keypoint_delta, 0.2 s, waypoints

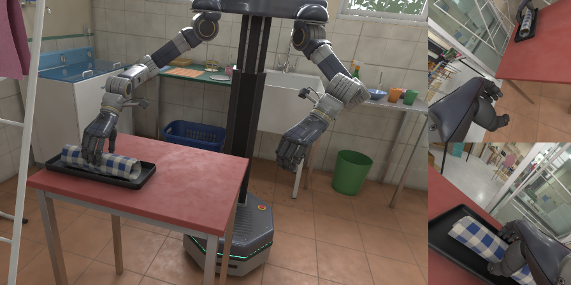R -305 455 792, -3 99 -14, -19 -14 -97, 63, tips 15 8 124, 21 86 125, 4 86 125, -13 86 122, -27 88 109. L 248 374 706, 0 100 0, 88 0 48, 40, tips 15 -19 124, 21 -74 125, 4 -75 125, -13 -75 122, -27 -77 109. Base. Camera 501, 4 43 90, 100 -9 0

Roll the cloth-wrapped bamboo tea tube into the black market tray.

R502464508499500495501501504t500500500i500501500m500500500r500500500l500500500 L500500500496501498504500502t500499500i500500500m500500500r500500500l500500500 B500500500
